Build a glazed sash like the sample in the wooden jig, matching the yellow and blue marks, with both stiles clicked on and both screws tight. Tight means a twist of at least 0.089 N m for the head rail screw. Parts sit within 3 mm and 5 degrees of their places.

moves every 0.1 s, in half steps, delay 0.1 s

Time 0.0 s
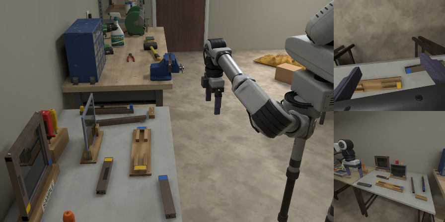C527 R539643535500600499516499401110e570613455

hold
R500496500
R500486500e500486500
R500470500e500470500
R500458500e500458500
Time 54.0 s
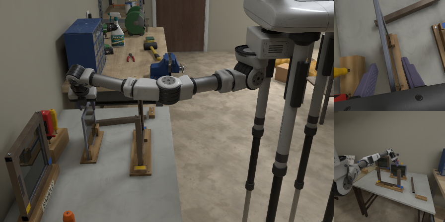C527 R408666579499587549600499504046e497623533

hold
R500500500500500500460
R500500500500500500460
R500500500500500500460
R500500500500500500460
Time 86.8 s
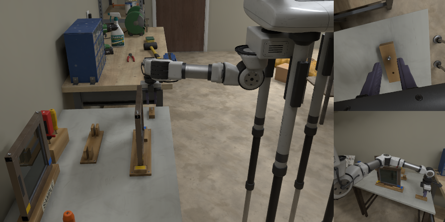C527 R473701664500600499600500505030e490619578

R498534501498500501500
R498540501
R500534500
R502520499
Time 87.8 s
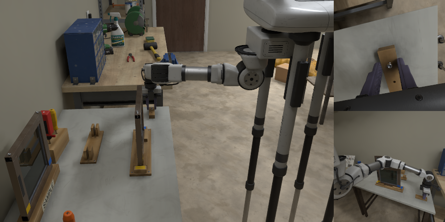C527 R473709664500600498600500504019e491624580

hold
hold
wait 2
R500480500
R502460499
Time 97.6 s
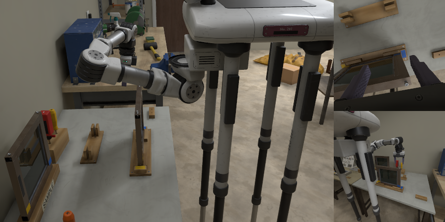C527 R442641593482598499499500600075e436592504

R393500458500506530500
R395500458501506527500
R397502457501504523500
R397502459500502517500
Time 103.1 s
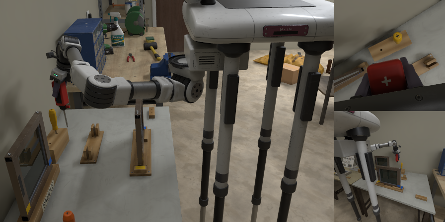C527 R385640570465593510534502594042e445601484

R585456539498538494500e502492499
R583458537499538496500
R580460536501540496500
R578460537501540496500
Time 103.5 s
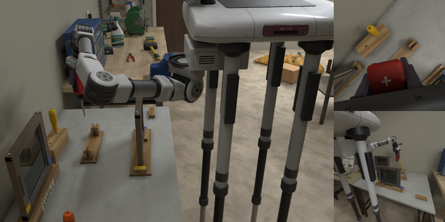C527 R403631578472594518559502581042e445599484

R577458535501538496500
R578458537501538497500
R578458537504538499500
R578460537504538499500
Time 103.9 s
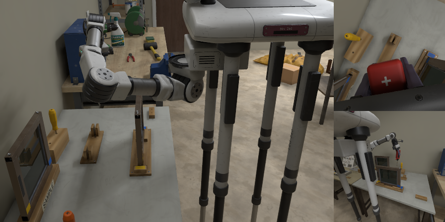C527 R420622585480595526579500561042e444597486

R578458537504538499500
R583456537504540501500
R585454539506538500500e481494532
R588452540507538502500e479492539
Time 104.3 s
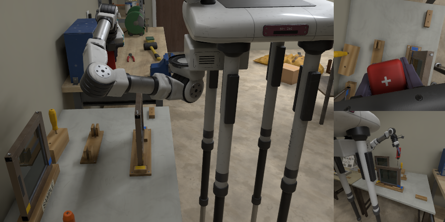C527 R437613593489594534593498536042e441595492

R590452541507536502500
R593454542507534502500
R590458541507530502500
R572480532505522502500
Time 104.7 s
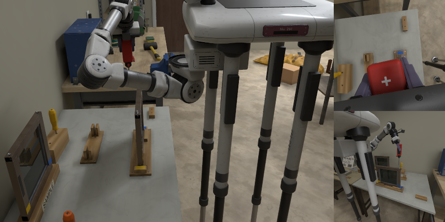C527 R457603602496592540599499511042e437590502

R550502521503514501500
R525508511
R507502502502502499500
hold
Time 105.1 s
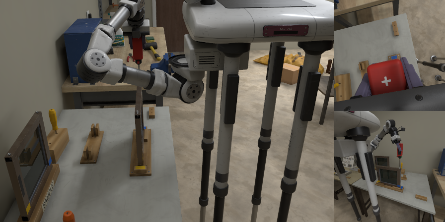C527 R463604605498591542600500505042e436589505

hold
R496506499
R496514499
R496512499
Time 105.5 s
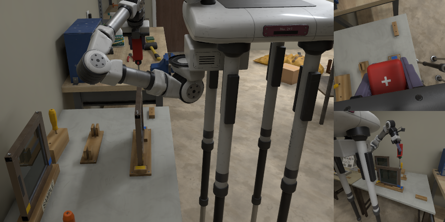C527 R463605605498591542600500505042e436590504

R497508499
R500508500
R500510500
R500510500
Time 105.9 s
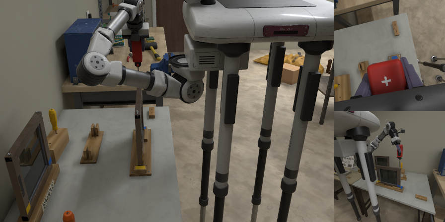C527 R463606605498591542600500505042e436591504

hold
R499512503498500501500
hold
R500512500
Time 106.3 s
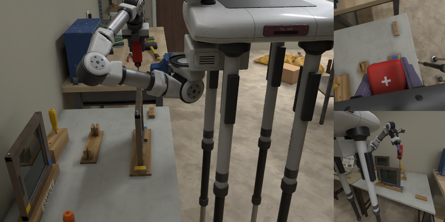C527 R463607605498591542600500505042e436591504

hold
R498512501
hold
R500512500
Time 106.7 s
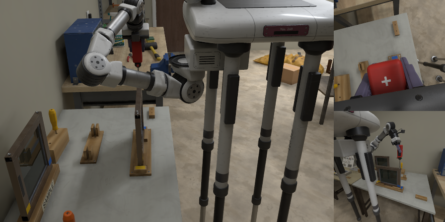C527 R462607605498591542600500505042e436591503

R500512500
hold
R498512501
hold
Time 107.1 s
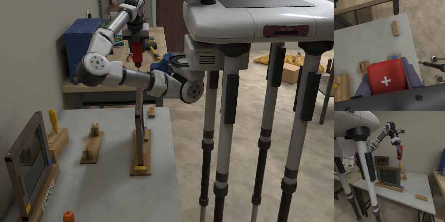C527 R462607605498591542600500505042e436592503

R500512500
R500512500
hold
R498512501
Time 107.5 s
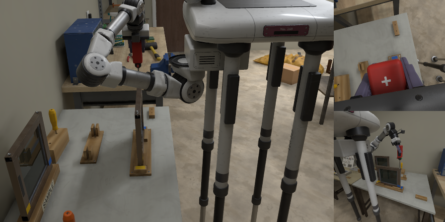C527 R463608605498591542600500505042e436592503

hold
R500512500
R500512500
hold
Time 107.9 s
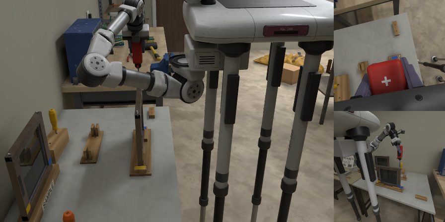C527 R463608605498591542600500505042e436592503

R498512501
hold
hold
hold
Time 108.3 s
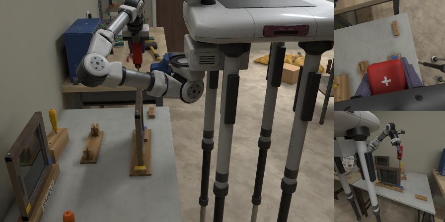C527 R463608605498591542600500506042e436592503

R500512500
hold
hold
hold
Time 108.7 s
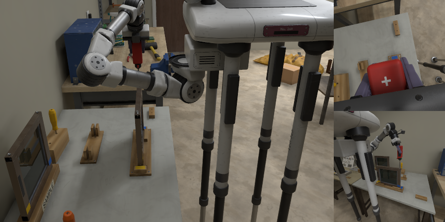C527 R463608605497591542600500507042e436592503

hold
hold
hold
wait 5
R498506501498496501500
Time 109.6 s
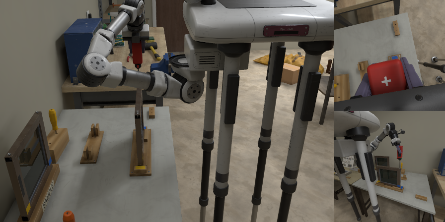C527 R463608605498591542600500506042e436592503

R498502501498490501500
R500500500498486501500
R499498498499484503500
R499492498500488500500e504490501
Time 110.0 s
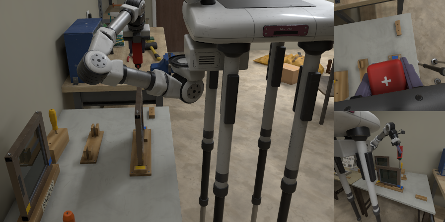C527 R462608605493591541599500516042e438588502

R499486498500496500500
R501476489
R500468477
R503470448500502500500
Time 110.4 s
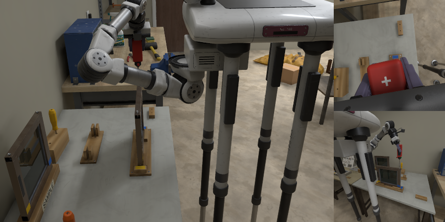C527 R462604603492591541598500517042e439588501

R505478422500504500500
R506486407500506500500
R506490401
R506494401498506501500
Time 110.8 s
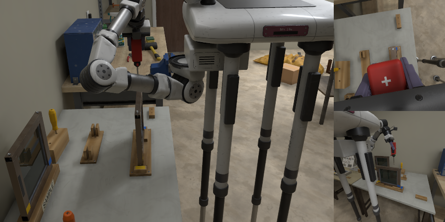C527 R463600584494591542599500514042e444596488

R506496401498506501500e549540422
R504496401499506498500e576530406
R506494401499506498500e597522401
R506494401498506501500e612516407
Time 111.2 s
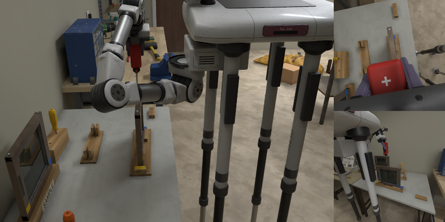C527 R465599563496591542600500510042e458603469

R506496401498506501500e625514415
R505500403e631518426
R505504410500504500500e628518441
R504514431e601520461
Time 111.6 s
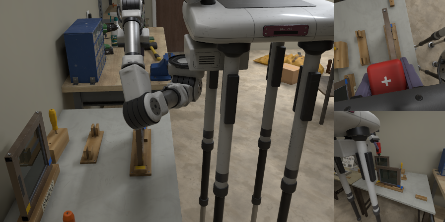C527 R466599542497591542600501506042e485607453

R502524457e571518478
R502518480e538510489
Re515502495
R500498500500502500500
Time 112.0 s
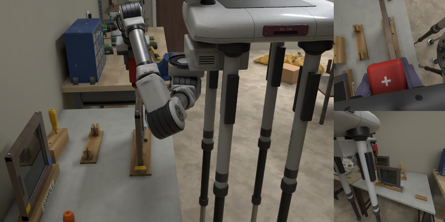C527 R466603536497591542600500506042e495610450

hold
hold
R499504498
R499508498499500498500
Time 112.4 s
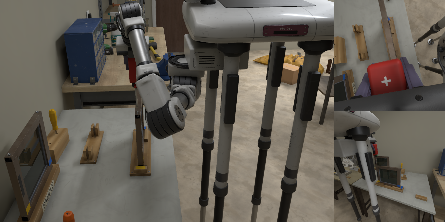C527 R466603536498591542600500505042e495610450

R499510498
R500510500
R502508499
R502506499
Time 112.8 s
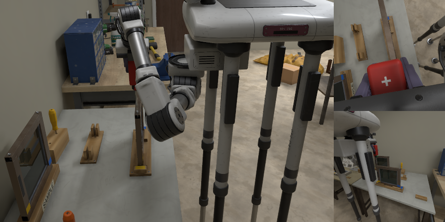C527 R466606536498591542600500505042e495612450

R500508500
R498512501
R498512501
hold
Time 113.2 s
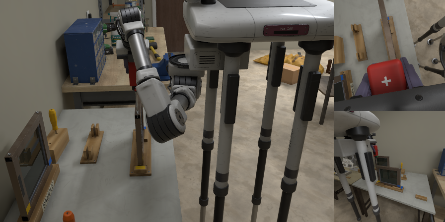C527 R466606536498591542600500505042e495613450

R498514501
hold
hold
R501514502
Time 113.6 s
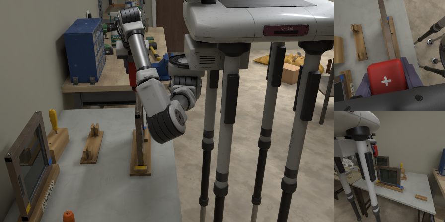C527 R466606536498591542600499505042e495613450

hold
R498514501
R498514501
hold
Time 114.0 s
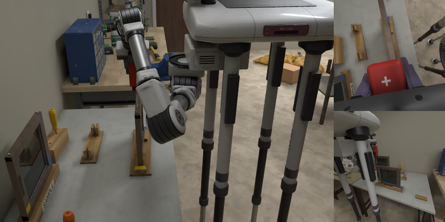C527 R466607536498591542600499505042e495614450

hold
R498514501
hold
hold
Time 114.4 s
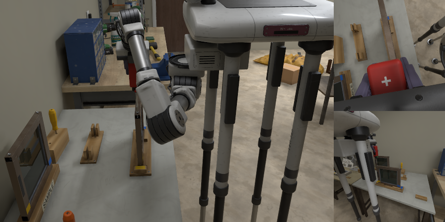C527 R466607536498591542600499505042e495614450

hold
R500512500
R500512500
hold
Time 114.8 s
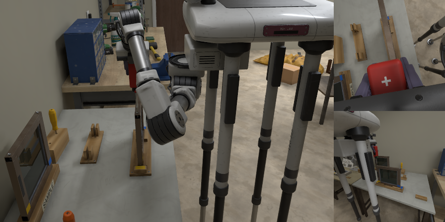C527 R466608536498591542600500505042e495614450

R498512501
hold
R500512500
hold
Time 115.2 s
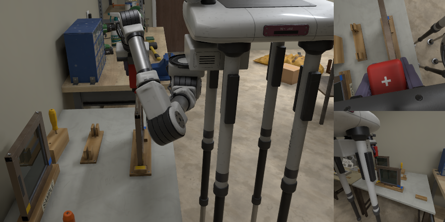C527 R466608536498591542600499505042e495615450

hold
R498512501
hold
hold
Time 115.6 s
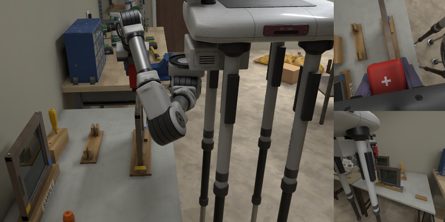C527 R466608536498591542600499506042e495615450

hold
hold
hold
hold
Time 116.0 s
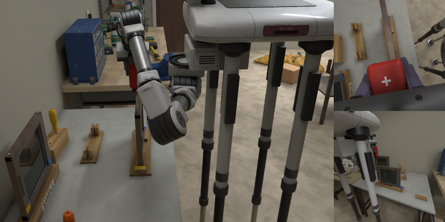C527 R466608536498591542600499507042e496615450

hold
hold
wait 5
R500506500498498501500
R500502500498492501500
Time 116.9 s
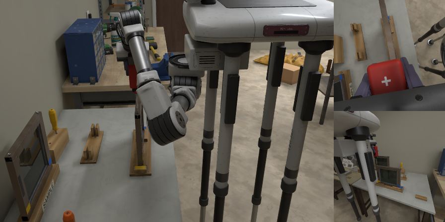C527 R466608536498591542600499507042e496615450

R498500501498486501500
R497498499498482501500
R499492498
R498486501500496500500
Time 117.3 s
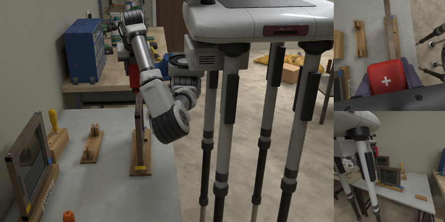C527 R466608536494591542599499516042e499613449

R486480503498496501500
R470482506498492501500
R441500514497484499500
R416524520497478497500e474470511
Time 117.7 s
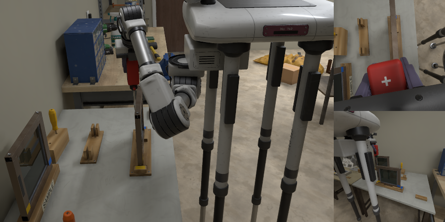C527 R461605537492591540598500521042e496607450

R403538520495472498500
R403542520495468498500
R405542520496464499500
R405542520496462499500
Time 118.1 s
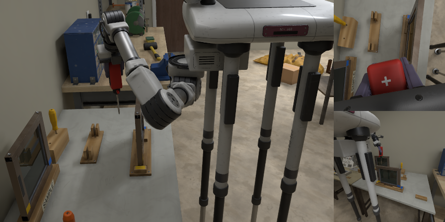C527 R438615542485593533590498545042e489600454

R409542518496462499500
R412540520496462499500
R414540519496462501500
R415538517499462503500
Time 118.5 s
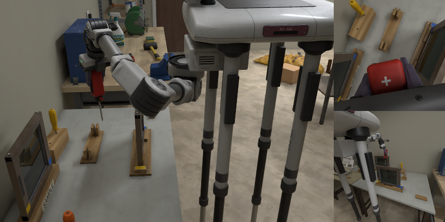C527 R421623546479594526576499565042e481592459

R417538516499462503500
R415536518499462503500e446484533
R414536519499462504500e433514532
R414538519499464504500e431520534
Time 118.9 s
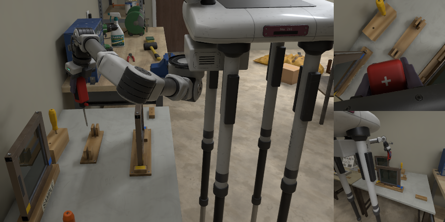C527 R403631549471594518555501583042e469590466

R412540520501464504500
R410540520502462506500
R406542522503462508500
R405544520503466508500
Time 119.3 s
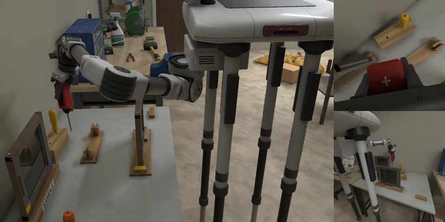C527 R384641553464593509530502595042e456591476

R405546520503468508500
R414548519502472506500
R436548516502480506500
R461544509501486504500
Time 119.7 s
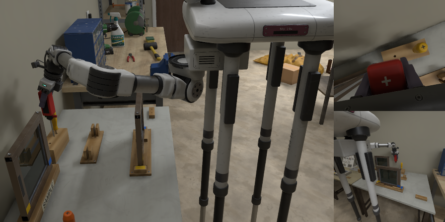C527 R365651557459591502509502600042e445596486

R482526504
hold
hold
hold
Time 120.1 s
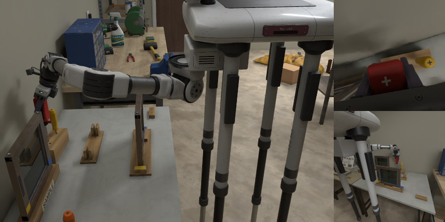C527 R361656558458591501505501600042e443597488

hold
R503508503502500499500
R504516505
R503520503502498499500
R503518501
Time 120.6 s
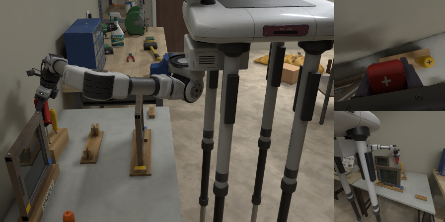C527 R362659559458591501504500600042e442599487

R500512500500500500500
hold
hold
hold
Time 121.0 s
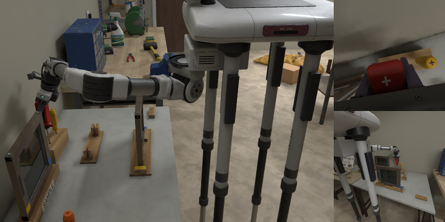C527 R362661559458591501504501600042e442600488

R502514499
R502532499
R502544499
R500546500
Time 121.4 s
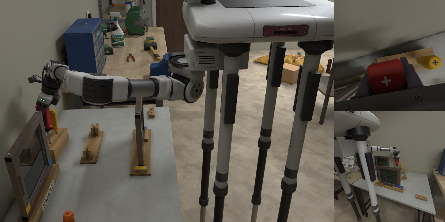C527 R362667559458591501504500600042e442603487

R501542502
R500530500
R502514499
hold
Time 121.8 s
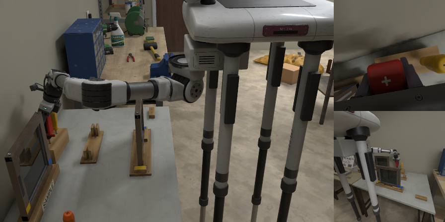C527 R362674559458591501504501600042e441606487

hold
hold
R500500500500500500533
hold
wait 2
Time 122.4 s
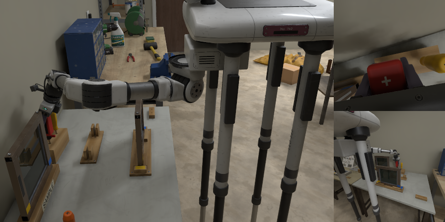C527 R362674559458591501504501600050e441606487

hold
hold
hold
hold
R500490500
